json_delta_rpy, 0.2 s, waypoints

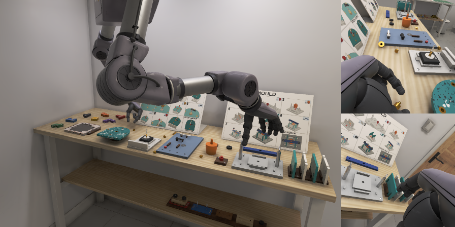R 359 -321 221, 13 4 -99, 96 26 14, 96, tips 15 -12 123, 26 105 124, 5 106 125, -16 106 122, -40 102 103. L 113 433 61, -44 -48 -76, -82 55 14, 13, tips 15 -27 124, 22 -66 125, 5 -43 74, -11 -40 66, -27 -38 60. Base. Camera -177 -902 511, 36 89 -28, 93 -37 2

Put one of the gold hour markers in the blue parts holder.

{"right": {"position": {"x": 0.1, "y": -0.1, "z": 0.1}, "rotation": {"roll": -0.1, "pitch": 0.0, "yaw": 0.0}, "thumb": {"thumb_x": -0.1, "thumb_y": 0.1, "thumb_z": 0.0}, "ring": {"ring_x": 0.0, "ring_y": -0.1, "ring_z": 0.0}, "little": {"little_x": 0.0, "little_y": -0.1, "little_z": 0.0}}, "left": {"position": {"x": -0.8, "y": 0.7, "z": -4.5}, "rotation": {"roll": 0.0, "pitch": 0.0, "yaw": 9.6}, "thumb": {"thumb_x": -0.1, "thumb_y": -0.1, "thumb_z": 0.1}, "index": {"index_x": 0.0, "index_y": -0.2, "index_z": 0.6}, "middle": {"middle_x": 0.0, "middle_y": 0.0, "middle_z": 0.3}, "ring": {"ring_x": 0.0, "ring_y": 0.0, "ring_z": 0.2}, "little": {"little_x": 0.0, "little_y": 0.0, "little_z": 0.2}}, "base": {"forward": 0.1, "left": -0.2, "turn_left": 0.0}}
